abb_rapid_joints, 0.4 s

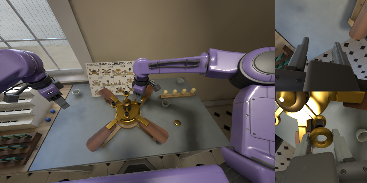R joints 128 22 59 100 -32 -87 28, 467 -54 237, 0 -1 -100, 87 -49 0, 45. L joints 135 75 66 117 -25 -129 43, 411 330 310, 0 0 -100, -70 -72 0, 49. Torso joints 758. Base. Camera 129 -5 672, 66 -6 -75, -9 -100 0
T_ROB_R: MoveAbsJ [127.6,22.2,59.5,100.1,-31.6,-86.7,27.6], vmax, fine, tool0;
T_ROB_R: g_MoveTo 44.7;
T_ROB_L: MoveAbsJ [135.4,75.4,65.8,116.8,-25.0,-129.2,43.2], vmax, fine, tool0;
T_ROB_L: g_MoveTo 48.5;
Set_torso [757.6];
Set_base [0.0,0.0,0.0];

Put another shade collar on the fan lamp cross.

T_ROB_R: MoveAbsJ [126.9,20.9,59.5,99.6,-32.2,-85.4,27.7], vmax, fine, tool0;
T_ROB_R: g_MoveTo 34.7;
T_ROB_L: MoveAbsJ [135.4,75.6,65.8,116.8,-25.1,-129.2,43.1], vmax, fine, tool0;
Set_base [0.3,0.0,0.0];
